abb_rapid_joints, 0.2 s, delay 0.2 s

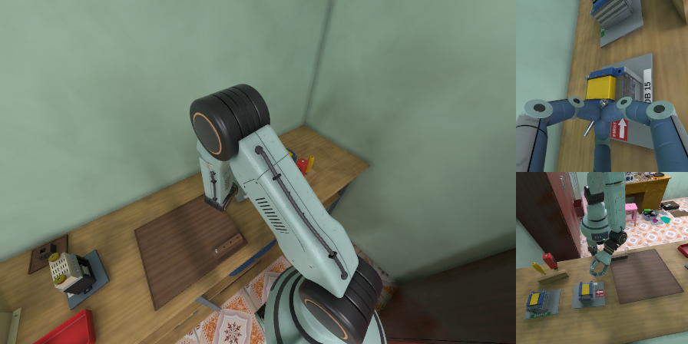R joints -12 39 125 -106 54 -25, 502 -90 147, 50 -68 -54, -46 33 -83, 0, tips 0 -10 132, 6 3 132, -6 4 132. Torso joints 316. Base. Camera 34 164 768, 55 -39 -73, -58 -82 0
MoveAbsJ [-11.6,38.6,124.5,-106.4,53.5,-24.6], vmax, fine, tool0;
g_MoveTo 0.5;
Set_thumb [0.0,-10.5,131.8];
Set_index [6.1,3.4,131.8];
Set_middle [-6.0,4.0,132.4];
Set_torso [316.4];
Set_base [0.0,0.0,0.0];

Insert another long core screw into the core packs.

MoveAbsJ [-9.4,44.7,125.0,-115.7,66.3,-45.2], vmax, fine, tool0;
g_MoveTo 0.0;
Set_thumb [0.0,-7.8,130.3];
Set_index [2.3,1.5,129.0];
Set_middle [-1.8,1.3,129.5];
